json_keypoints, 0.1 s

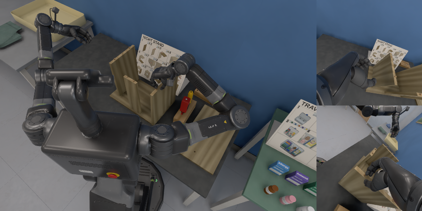R 359 -175 343, 3 4 -100, 34 94 4, 13, tips 15 32 124, 23 57 122, 6 63 125, -10 40 66, -21 39 60. L 617 271 397, -29 -76 -58, -95 17 25, 44, tips 15 -17 124, 21 -77 126, 4 -76 125, -13 -77 122, -28 -79 109. Base. Camera -238 -235 1050, 56 6 -83, 11 -99 0
{"right": {"points": [356.5, -179.6, 463.0, 353.7, -190.8, 342.4, 365.2, -159.5, 343.8], "thumb": [15.2, 31.6, 124.0], "index": [22.8, 57.1, 121.7], "middle": [6.2, 62.8, 125.2], "ring": [-9.7, 40.4, 66.0], "little": [-20.9, 38.8, 59.9]}, "left": {"points": [651.2, 362.1, 466.3, 586.2, 276.1, 404.6, 647.6, 265.3, 388.6], "thumb": [15.3, -17.1, 124.4], "index": [20.8, -76.6, 125.8], "middle": [3.9, -76.5, 125.0], "ring": [-12.9, -77.0, 121.7], "little": [-27.6, -79.1, 109.0]}, "base": [0.0, 0.0, 0.000]}

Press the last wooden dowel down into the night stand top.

{"right": {"points": [355.2, -181.2, 440.9, 349.7, -198.5, 320.8, 362.3, -163.5, 321.0], "thumb": [15.2, 31.2, 124.9], "index": [23.8, 64.6, 126.8], "middle": [6.2, 62.5, 125.4], "ring": [-9.7, 40.5, 66.0], "little": [-20.6, 38.7, 59.9]}, "left": {"points": [652.1, 360.6, 466.5, 586.9, 274.7, 404.8, 648.4, 263.9, 388.7], "thumb": [15.4, -17.0, 124.4], "index": [21.6, -76.4, 125.3], "middle": [3.9, -76.6, 124.6], "ring": [-12.9, -77.7, 121.7], "little": [-27.5, -79.0, 109.0]}, "base": [-0.1, -0.1, 0.000]}
